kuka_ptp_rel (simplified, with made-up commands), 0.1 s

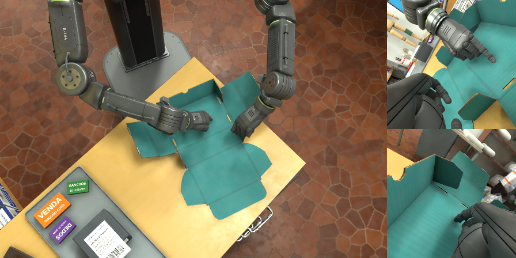R joints 62 22 -74 73 91 -61 -43, 534 -6 10, -7 0 -100, 10 99 -1, 62, tips 12 -11 103, 13 91 103, 5 37 62, -9 34 55, -18 33 50. L joints 74 28 -78 60 105 -59 -69, 639 113 72, 21 1 -98, -5 100 0, 15, tips 14 -20 91, 14 -59 92, 5 -37 63, -8 -34 56, -18 -33 50. Torso joints 642. Base. Camera 940 -221 1184, -31 16 -94, 42 91 1

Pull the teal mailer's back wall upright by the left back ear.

R: GRIP(47.0)
L: PTP_REL {A1 -0.44, A2 -0.05, A3 0.01, A4 -0.22, A5 -0.03, A6 0.30, A7 -0.39}
L: GRIP(15.2)
